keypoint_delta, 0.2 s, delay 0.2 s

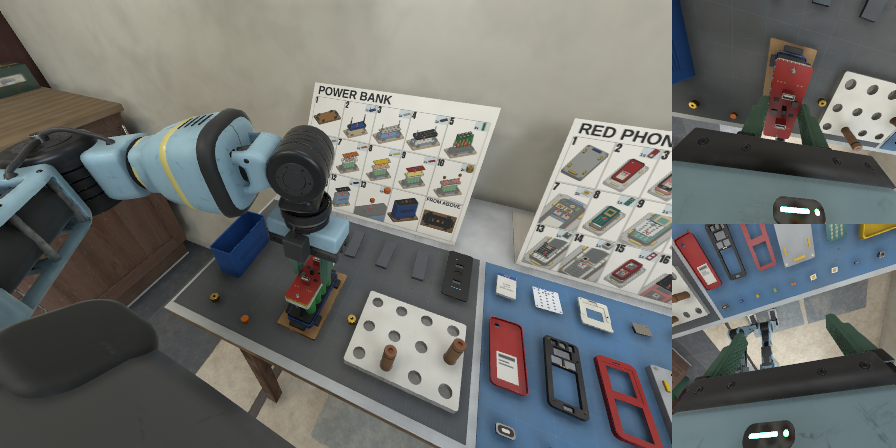R 390 239 -17, 0 100 0, 88 0 -47, 110. L -41 377 286, -1 100 0, 91 1 -41, 41. Base. Head 28 43. Camera 467, 0 68 73, 100 0 0

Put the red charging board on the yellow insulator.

L500500500514499494486499506 B500500500
